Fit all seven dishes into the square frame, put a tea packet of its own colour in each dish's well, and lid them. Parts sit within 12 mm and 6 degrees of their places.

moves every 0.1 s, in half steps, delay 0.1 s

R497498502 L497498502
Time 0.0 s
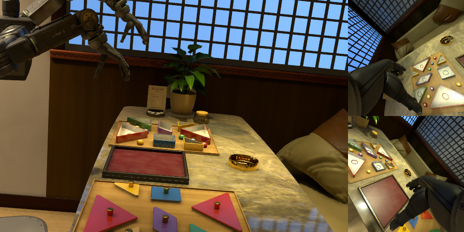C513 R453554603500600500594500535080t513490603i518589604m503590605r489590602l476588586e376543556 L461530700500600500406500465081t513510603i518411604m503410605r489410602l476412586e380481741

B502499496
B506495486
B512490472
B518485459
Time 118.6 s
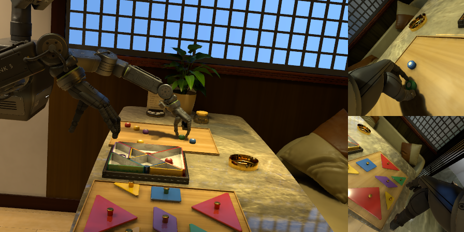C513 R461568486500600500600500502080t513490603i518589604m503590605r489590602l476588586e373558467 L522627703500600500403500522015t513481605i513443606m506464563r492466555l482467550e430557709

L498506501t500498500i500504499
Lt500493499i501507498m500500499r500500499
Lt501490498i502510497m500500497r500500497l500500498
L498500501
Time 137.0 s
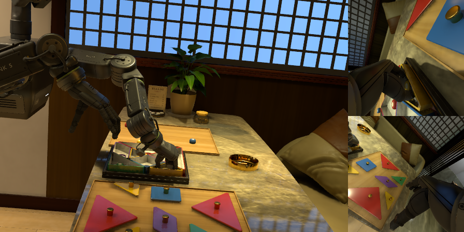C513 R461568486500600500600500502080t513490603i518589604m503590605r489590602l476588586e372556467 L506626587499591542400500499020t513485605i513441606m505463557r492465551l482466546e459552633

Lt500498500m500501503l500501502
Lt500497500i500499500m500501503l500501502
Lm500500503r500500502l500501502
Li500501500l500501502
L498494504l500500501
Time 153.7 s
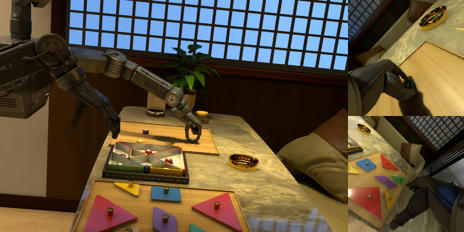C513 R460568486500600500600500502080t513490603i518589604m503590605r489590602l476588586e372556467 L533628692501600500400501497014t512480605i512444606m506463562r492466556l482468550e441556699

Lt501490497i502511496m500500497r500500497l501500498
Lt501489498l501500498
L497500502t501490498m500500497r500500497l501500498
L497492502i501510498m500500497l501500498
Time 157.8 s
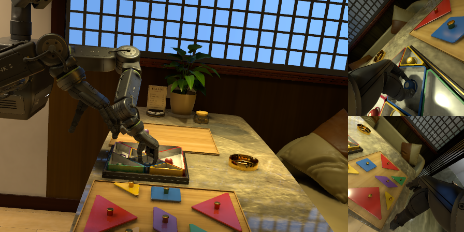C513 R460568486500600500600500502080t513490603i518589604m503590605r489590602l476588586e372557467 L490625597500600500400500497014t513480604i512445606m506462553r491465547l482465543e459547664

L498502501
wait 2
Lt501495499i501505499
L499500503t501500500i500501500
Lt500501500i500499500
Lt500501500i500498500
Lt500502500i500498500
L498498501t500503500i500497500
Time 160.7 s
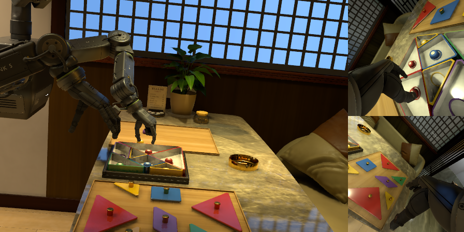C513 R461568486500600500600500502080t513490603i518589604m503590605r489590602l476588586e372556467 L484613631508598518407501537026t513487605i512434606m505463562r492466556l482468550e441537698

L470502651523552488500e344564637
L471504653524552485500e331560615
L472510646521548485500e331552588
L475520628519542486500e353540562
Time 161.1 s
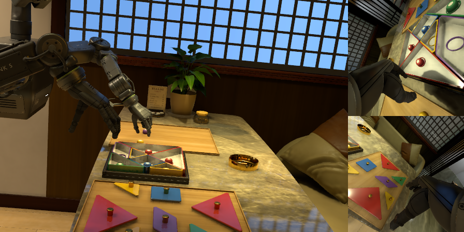C513 R460568486500600500600500502080t513490603i518589604m503590605r489590602l476588586e372557467 L480614656523594526423501564026t513487605i512434606m505463562r492466556l482468550e414547719

L479532597514532489500
L489544558509520492500
L494546529
L497538511502504499500
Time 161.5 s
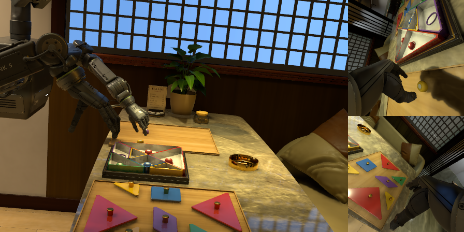C513 R460568486500600500600500502080t513490603i518589604m503590605r489590602l476588586e372557467 L478620669532591528433500574026t513487605i512434606m505463562r492466556l482468550e401551723

L499526503
hold
L497504499
hold
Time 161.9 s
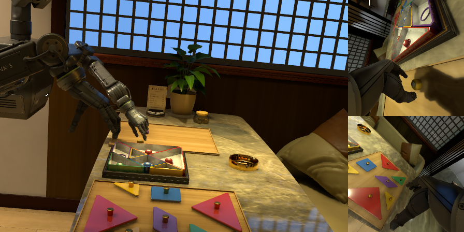C513 R460568486500600500600500502080t513490603i518589604m503590605r489590602l476588586e372557467 L478623669532591528433500575026t513487605i512434606m505463562r492466556l482468550e402552723

hold
L495508499t500495500i500507500
L492518498
L493526497t500495500i500507500
L496526500t500495500i500508500
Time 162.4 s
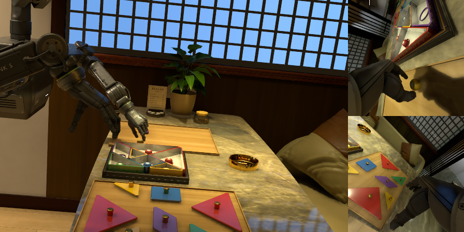C513 R460568486500600500600500502080t513490603i518589604m503590605r489590602l476588586e372557467 L477625669532591528433500575019t513483605i513439606m505463562r492466556l482468550e402552723

L498520501t500496500i500508500
L498512501t500495500i501508499
Lt500497499i501506498
Lt500492498i501509497m500500498r500500498l500499498
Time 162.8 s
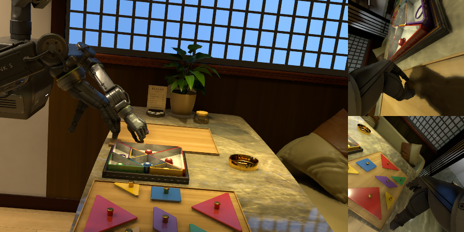C513 R460568486500600500600500502080t513490603i518589604m503590605r489590602l476588586e372557467 L477628669532591528433500575014t513481605i513445606m505463562r492466556l482468550e403553722

L498502501t501492498i501508498m500500497l501500498
Lt501494499i500505499r500500497l501500498
L498494501t501495499m500500497l501500498
L500486500r500500498
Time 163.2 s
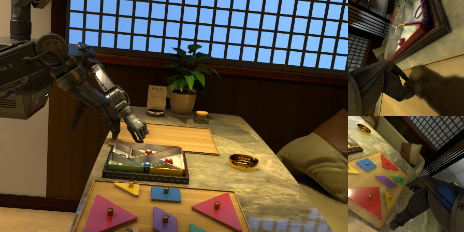C513 R460568486500600500600500502080t513490603i518589604m503590605r489590602l476588586e372557467 L477629669532591528433500575013t512480604i513446606m505463559r492466553l482467548e403553722

L500472500r500499498l500499499
L499456498l500499499
L498438492502502499500
L498428478500508500500
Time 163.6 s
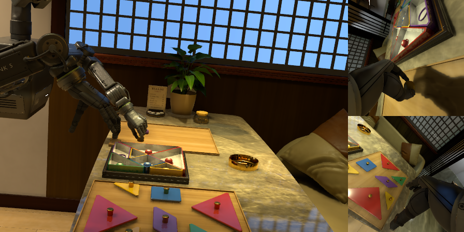C513 R460568486500600500600500502080t513490603i518589604m503590605r489590602l476588586e372557467 L477622668532591528434500575013t513480604i513446606m505463558r492466551l482466546e401552723

L499438444500520500500
L500456411500534500500
L500476385500542500500
L500488373500546500500
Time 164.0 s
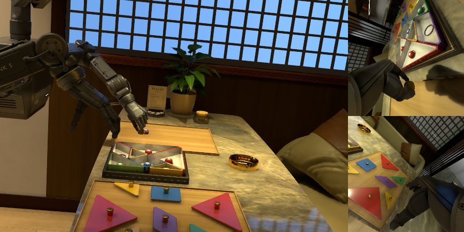C513 R460568486500600500600500502080t513490603i518589604m503590605r489590602l476588586e373557467 L478614656536590523446500584013t513480604i513446606m505463558r492466551l482466546e407549721

L499496372500548500500
L499498372500548500500
L499502372498548501500t501493499i501506498m500500499
L500504373497548499500t501492499i501507498r500499499l500500499
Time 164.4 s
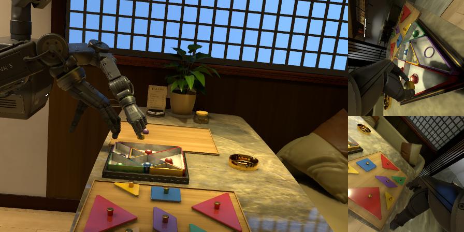C513 R461568486500600500600500502080t513490603i518589604m503590605r489590602l476588586e372557467 L478613634540591513471499596013t513480604i513446606m505463557r492466551l482466546e424547713

L500510385497542499500t501491498i501508498m500500498r500499498
L499516402497536499500i501509498m500500498l500499498
L498526431498526501500t501490498m500500498r500500498
L498532459499516498500m500500498r500499498
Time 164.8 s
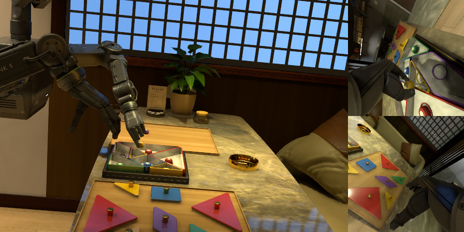C513 R461568486500600500600500502080t513490603i518589604m503590605r489590602l476588586e372557467 L479616616542591503493500600013t513480604i513446606m505463555r492465549l482465544e438547703

L499532482499508498500t500492498i501508497l500500499
L499524494t500495499i501505498
L499514498t500496499i501505499m500500501r500501501l500501501
L498506501m500500502r500501502
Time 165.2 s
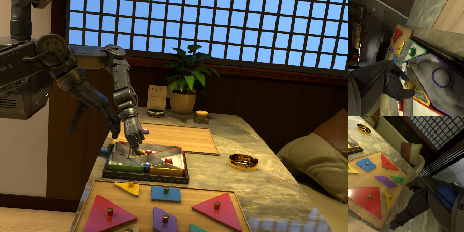C513 R460568486500600500600500502080t513490603i518589604m503590605r489590602l476588586e372557467 L479621613543590502497500600013t513480604i513446605m505463554r492464548l482466543e440550701

Lm500500503l501501502
hold
hold
L495508499
L491516496
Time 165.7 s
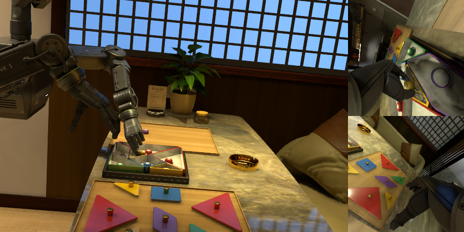C513 R460568486500600500600500502080t513490603i518589604m503590605r489590602l476588586e372557467 L479621613543590501497500600013t513480604i513446606m505463557r492465550l482467545e440551701

L491522496
L492524498e504514495
L496520500
L498514501
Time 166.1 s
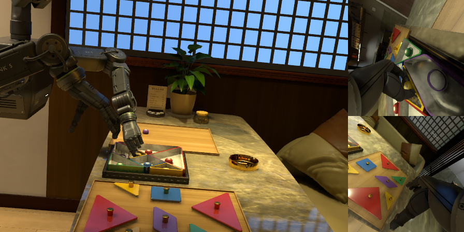C513 R461568486500600500600500502080t513490603i518589604m503590605r489590602l476588586e372557467 L478625612543590501497500600013t513480604i513446606m505463557r492465550l482467545e441554700

L499508503
hold
hold
hold
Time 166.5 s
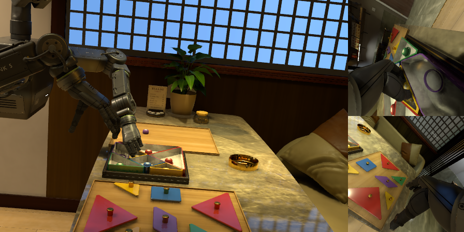C513 R460568486500600500600500502080t513490603i518589604m503590605r489590602l476588586e372557467 L477626612543590501497500600014t513481604i513445606m505463557r492465550l482467545e441554700

L498500501t500497500i500502500
Lt501500500i500501500
Lt500501500i500499500
Lt500502500i500498500
Lt500502500i500498500
Lt500503500i500497500
L498498501t500503500i500496500
Lt500501500
Lt500498500i500496499m500500501r500500501l500500501
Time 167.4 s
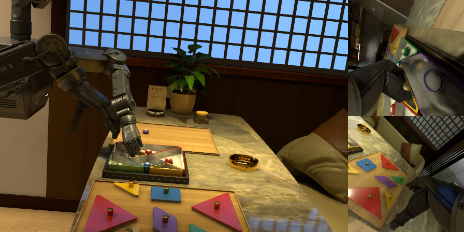C513 R461568486500600500600500502080t513490603i518589604m503590605r489590602l476588586e372557467 L478626612543590501497500600020t513484604i513441606m505463557r492465550l482467545e441554700

Li500498499m500500502r500502503l500500502
Lm500501504l500500503
L498496501m500501504r500501503
L498492501i500501500
